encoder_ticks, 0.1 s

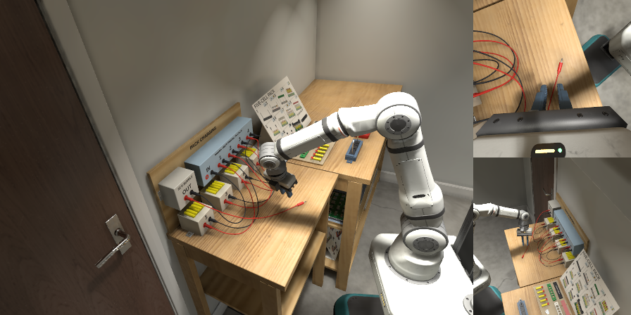R joints 12 14 107 -20 69 124, 473 -160 90, -21 -28 -94, -79 61 0, 21. Torso joints 361. Base. Camera 454 681 821, 18 -81 -55, -98 -14 -12
2186,2209,3268,1825,2829,3463,21,361,0,0,2048

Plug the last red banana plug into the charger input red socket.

2218,2208,3302,1839,2819,3542,21,361,0,0,2048
